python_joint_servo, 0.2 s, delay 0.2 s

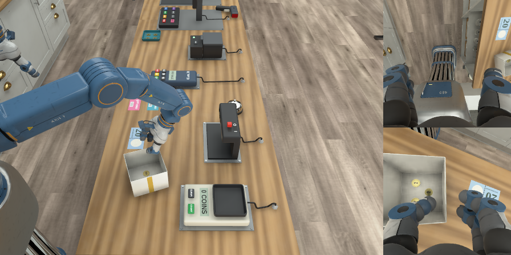R joints 51 61 -6 60 10 72 -76, 362 -509 124, -6 54 -84, 96 27 11, 34, tips 0 -29 116, 15 27 117, -15 27 117. L joints -42 43 -11 91 -11 58 130, 440 -77 384, 0 0 -100, 0 -100 0, 115, tips 0 72 116, 15 -71 117, -15 -71 117. Torso joints 436. Camera -382 -671 964, 70 0 -71, 0 -100 0
right.servo_j([0.896, 1.067, -0.106, 1.047, 0.178, 1.250, -1.331])
right.gripper.move(0.034)
right.move_thumb(0.000, -0.029, 0.116)
right.move_index(0.015, 0.027, 0.117)
right.move_middle(-0.015, 0.027, 0.117)
left.servo_j([-0.736, 0.745, -0.193, 1.591, -0.188, 1.019, 2.266])
left.gripper.move(0.115)
left.move_thumb(0.000, 0.072, 0.116)
left.move_index(0.015, -0.071, 0.117)
left.move_middle(-0.015, -0.071, 0.117)
torso.move(0.436)

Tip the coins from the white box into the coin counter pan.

right.servo_j([0.909, 1.172, -0.099, 0.995, 0.179, 1.197, -1.339])
right.gripper.move(0.025)
right.move_thumb(0.000, -0.026, 0.115)
right.move_index(0.015, 0.023, 0.117)
right.move_middle(-0.015, 0.023, 0.117)
